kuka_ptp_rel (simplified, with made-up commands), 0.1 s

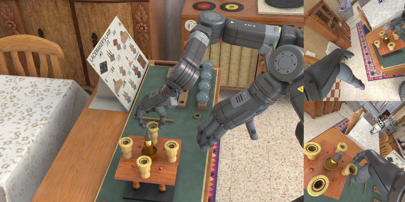R joints 99 21 -95 91 61 -85 87, 551 -55 220, 0 0 -100, 97 -26 0, 39, tips 15 19 124, 24 73 126, 7 73 126, -10 42 57, -22 41 51. L joints 116 59 -67 117 90 -104 57, 380 247 431, 0 0 -100, -100 0 0, 96, tips 15 12 123, 21 -106 124, 4 -106 125, -13 -107 122, -28 -104 102. Torso joints 364. Base. Camera 545 818 994, 0 -79 -61, -100 4 -6

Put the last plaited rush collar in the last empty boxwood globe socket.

R: PTP_REL {A1 -0.04, A2 -0.15, A3 -0.02, A4 -0.15, A5 -0.03, A6 0.02, A7 0.01}
R: GRIP(23.7)
L: PTP_REL {A1 -0.03, A2 0.09, A3 0.01, A4 0.00, A5 0.01, A6 0.03, A7 -0.07}
